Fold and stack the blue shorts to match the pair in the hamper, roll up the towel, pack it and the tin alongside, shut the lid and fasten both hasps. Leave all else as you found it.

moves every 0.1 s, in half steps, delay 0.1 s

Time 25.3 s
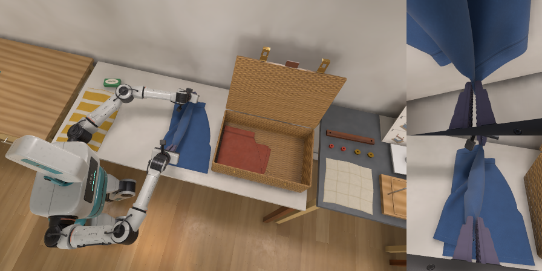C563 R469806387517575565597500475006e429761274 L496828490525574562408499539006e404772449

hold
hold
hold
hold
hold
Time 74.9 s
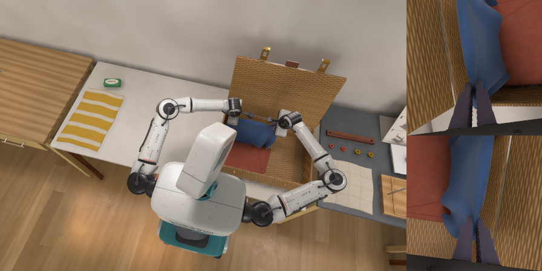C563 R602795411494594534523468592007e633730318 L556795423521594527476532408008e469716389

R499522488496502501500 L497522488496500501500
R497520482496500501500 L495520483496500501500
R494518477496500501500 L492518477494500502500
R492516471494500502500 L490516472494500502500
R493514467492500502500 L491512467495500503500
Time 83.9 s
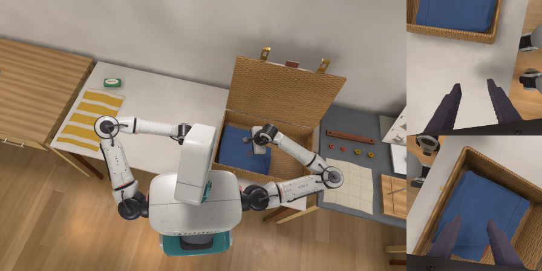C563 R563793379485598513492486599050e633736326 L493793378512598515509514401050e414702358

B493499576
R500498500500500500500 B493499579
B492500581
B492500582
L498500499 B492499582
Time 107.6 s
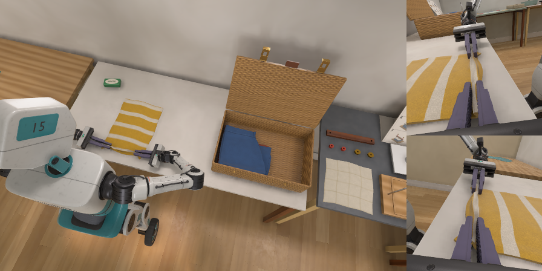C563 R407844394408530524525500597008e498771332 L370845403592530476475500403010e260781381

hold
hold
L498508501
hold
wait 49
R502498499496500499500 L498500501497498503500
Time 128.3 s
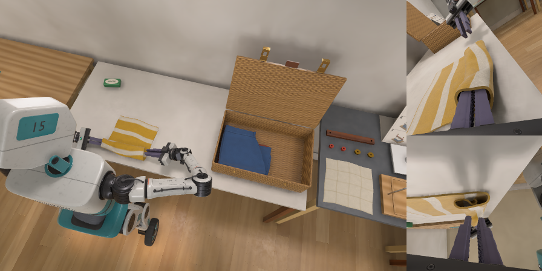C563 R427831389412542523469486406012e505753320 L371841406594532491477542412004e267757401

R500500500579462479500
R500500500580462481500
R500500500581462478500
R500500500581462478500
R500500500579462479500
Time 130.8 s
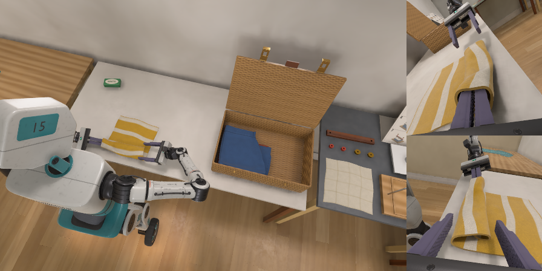C563 R419833392410537523524500597090e502766318 L370841406594532491477542412004e267757400

R465520509502500508500
R465524509502500508500
R469526508502500508500
R479526506502500508503
R488522503
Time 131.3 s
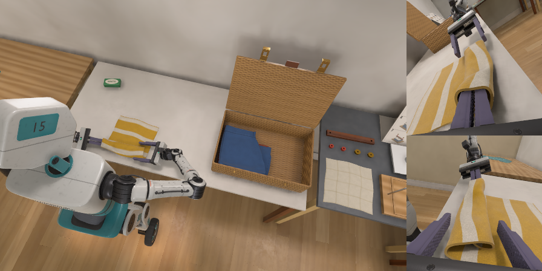C563 R411839394408531523524500597090e498775323 L371841406594532491477542412004e267757400

R496518501501502502500
R498514501
R500510500501500502500
hold
R500502500
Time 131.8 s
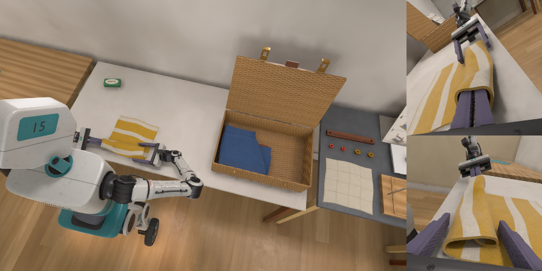C563 R409843395407528524525500597093e496779324 L371841406594532491477542412004e267757400

hold
hold
R499500498500500500493
R499500498500500500487
R499500496
R499500496500500500493
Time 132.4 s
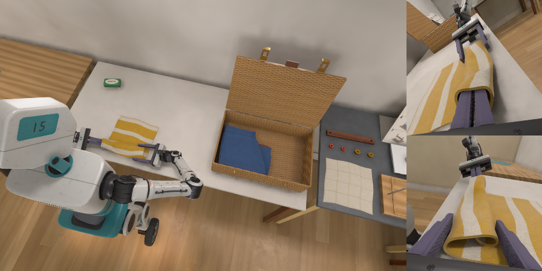C563 R409844394407527524525500597081e496779324 L370841406594532491477542412004e267757400

R499500496
R499500496500500500490
R498500494500500500490
R498500494500500500496
R498500494
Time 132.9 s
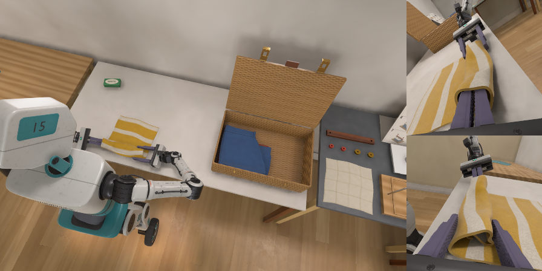C563 R409844393407527524525500597060e496779323 L371841406594532491477542412004e267757400

R498500494500500500493
R498500494
R498500492500500500494
R498500492
R498500492500500500493
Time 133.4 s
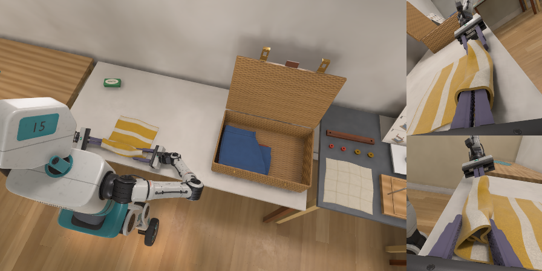C563 R408844391407527524525500597047e496779322 L371841406594532491477542412004e267757400

R498500492
R498500492
hold
hold
hold
R499500496500500500497
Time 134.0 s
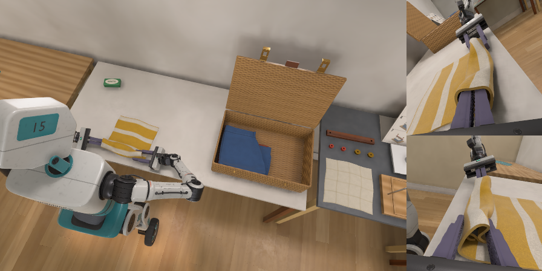C563 R408844390407527524525500597040e497779321 L371841406594532491477542412004e267757400

R498500494
R498500494
R498500494
Re503492503
R499500496498500501497
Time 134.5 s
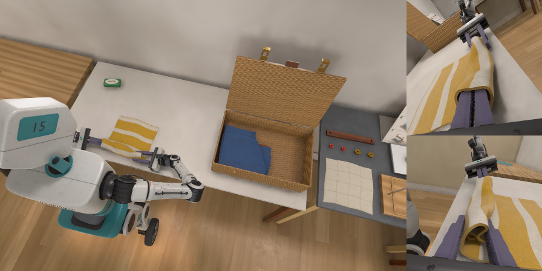C563 R407844388407527524525500597037e497778320 L370841406594532491477542412004e267757400

hold
R499500498500500500497
R500500500
R500500500500500500497
hold
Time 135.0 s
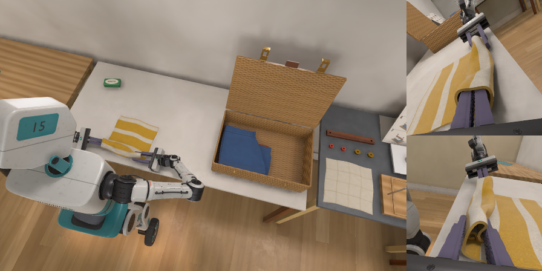C563 R407844388407527524525500597028e497777320 L371841406594532491477542412004e267757401

R500500500500500500497
hold
R500500500500500500497
hold
R500500500500500500497
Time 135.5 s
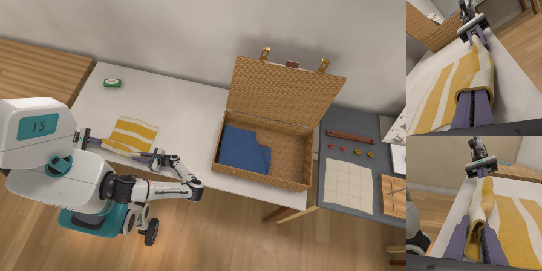C563 R407844388407527524525500597023e497777320 L371841406594532491477542412004e267757401

hold
R500500500500500500497
hold
R500500500500500500497
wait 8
L500500500500500500510
L500500500500500500503
L500500500500500500505
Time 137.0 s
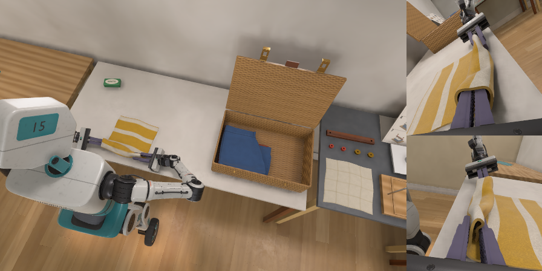C563 R407844388407527524525500597017e497777320 L371841406594532491477542412004e267757400

hold
hold
hold
L500500500501500502507
hold
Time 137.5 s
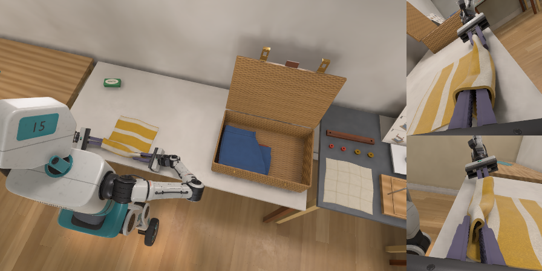C563 R407844388407527524525500597017e497777320 L371841406594532491477543412012e267757400

L496498501
L490498501
L484494502
L476492504
L472490503502500499500
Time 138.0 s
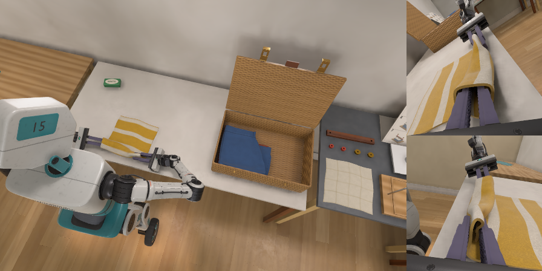C563 R407844388407527524525500597017e497777320 L368840406594533492477543412012e266756400

L469490502506502498500
L469488502510504497500
L469490502510504499500
L469490502512504499500
L470488504516506498500
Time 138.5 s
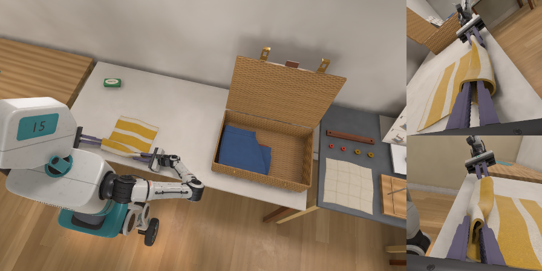C563 R407844388407527524525500597017e497777320 L359838407594533492476549416012e261752397

L470490504518508497500e475496478
L472490503518508497500e475498476
L471490501518506497500e474498474
L472490503518506499500e474498472
L480494501514506498500e482500480
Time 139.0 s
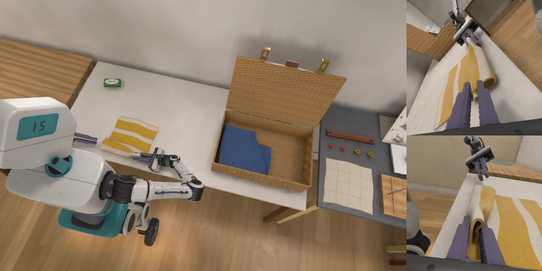C563 R407844388407527524525500597017e497777320 L352835407594532491472562426012e254750390

Le494504491
R502502499
L501500502
hold
R500500500 L500500500502500501500
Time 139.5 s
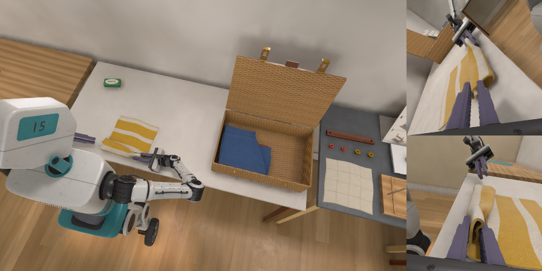C563 R407844388407527524525500597017e497778320 L349834408594532491471566431012e252751388

L501498502511508501500
L501494502517516502500
L503492503521518503500
L501494504524518504500
L501494504524520504500
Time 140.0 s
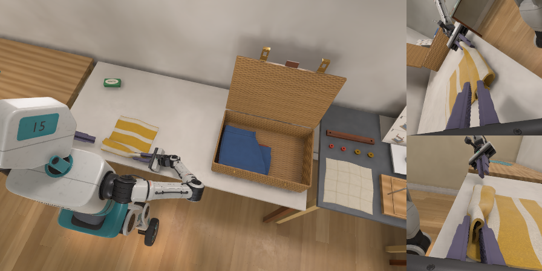C563 R407844388407527524525500597017e497778320 L350833408592536485463574445012e253749389

L501494504521520503500
L502494501521518503500
L502496501527520501500e500498500
L500498500546526494500
L500498500566534484500e487518483
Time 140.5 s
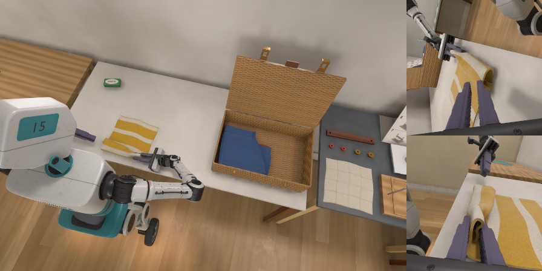C563 R407844388407527524525500597017e497778320 L350832409588542478453583469012e254747391

L500498500577538479500
L499502502579538479500
L500500500577538479500
L500500500577538479500
L500500500579538479500
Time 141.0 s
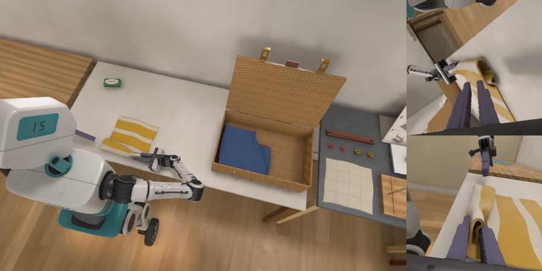C563 R407844388407527524525500597017e497777320 L350831409588542477474582552012e251751387

L500500500579536479500
L500500500577536479500
L500500500577538479500
L500500500579538479500
L500500500579538479500
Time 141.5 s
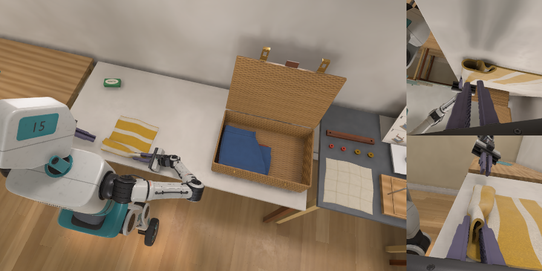C563 R407844388407527524525500597017e497777320 L350831409588542477509531595012e250755384

L500500500577538479500
L500500500577538479500
L500500500579538479500
L500500500579538479500
L500500500577538479500
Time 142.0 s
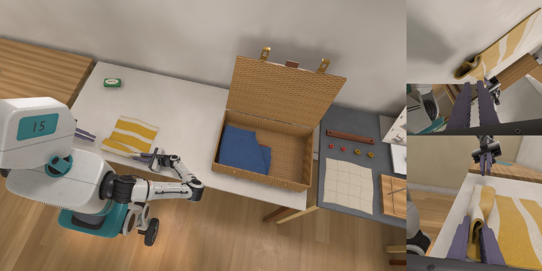C563 R407844388407527524525500597017e497777320 L350831409588542477544449574012e249758381

L500500500577536479500
L500500500579536479500e499504496
L500500500579538479500
L500500500579538479500
L500500500577538479500
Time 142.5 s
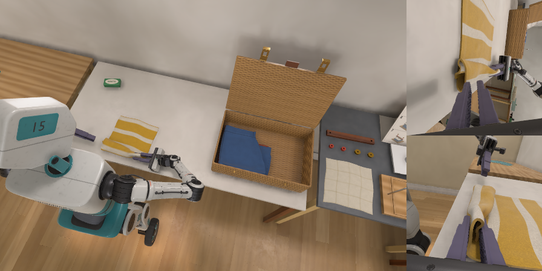C563 R407844388407527524525500597017e497777320 L350831409588542478544410501012e248760379

L500500500577538479500
L500500500579538479500
L502500499579538479500
L500500500579538479500
L500500500577538479500
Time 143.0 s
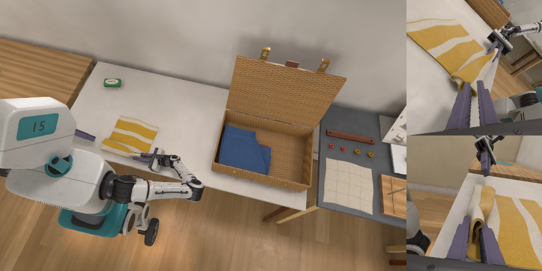C563 R407844388407527524525500597017e497777320 L350831409588542478514433427012e248763377

L500500500577538479500e499504498
L502500499579538479500
L502500501573536480520
L508500500544522486500
L518502499514508492540
